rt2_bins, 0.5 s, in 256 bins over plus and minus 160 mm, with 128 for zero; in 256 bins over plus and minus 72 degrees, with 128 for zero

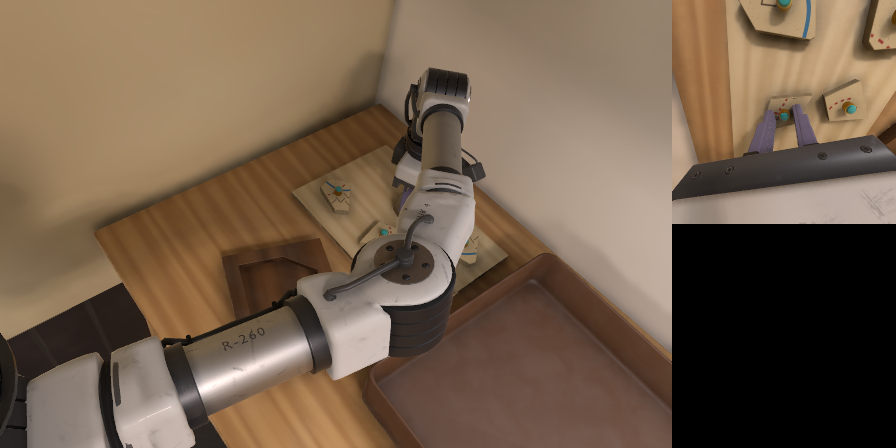R 889 78 834, 1 0 -100, -95 -31 -1, 26. Base. Camera 323 -242 1530, 48 40 -78, 73 -68 10

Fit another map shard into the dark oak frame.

0 128 128 133 128 128 129 255 128 128 128
